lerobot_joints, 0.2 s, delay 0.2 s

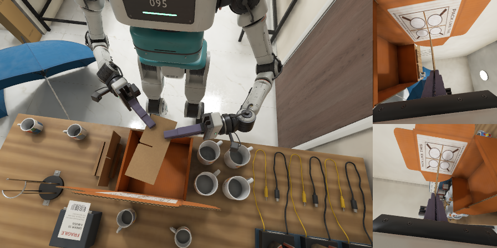R joints -10 21 -23 132 -134 27 63, 433 -4 999, 69 73 0, 0 0 -100, 2. L joints 11 36 -18 108 -65 48 19, 463 55 999, 30 -95 -1, 0 -1 100, 3. Torso joints 365. Base. Camera 629 123 1559, -35 -2 -94, -11 99 2
{"right_j1.pos": -10.0, "right_j2.pos": 20.6, "right_j3.pos": -22.8, "right_j4.pos": 132.2, "right_j5.pos": -133.8, "right_j6.pos": 27.0, "right_j7.pos": 62.5, "right_grip.pos": 1, "left_j1.pos": 10.6, "left_j2.pos": 36.2, "left_j3.pos": -18.1, "left_j4.pos": 108.5, "left_j5.pos": -64.8, "left_j6.pos": 48.2, "left_j7.pos": 19.5, "left_grip.pos": 3, "t1.pos": 364.8, "forward.pos": 0.0, "left.pos": 0.0, "turn_left.pos": 0.0}

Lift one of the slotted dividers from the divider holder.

{"right_j1.pos": -10.0, "right_j2.pos": 20.6, "right_j3.pos": -22.8, "right_j4.pos": 132.1, "right_j5.pos": -133.7, "right_j6.pos": 26.8, "right_j7.pos": 62.5, "right_grip.pos": 20, "left_j1.pos": 10.5, "left_j2.pos": 36.2, "left_j3.pos": -18.1, "left_j4.pos": 108.5, "left_j5.pos": -64.9, "left_j6.pos": 48.3, "left_j7.pos": 19.5, "left_grip.pos": 0, "t1.pos": 364.8, "forward.pos": 0.0, "left.pos": 0.0, "turn_left.pos": 0.0}
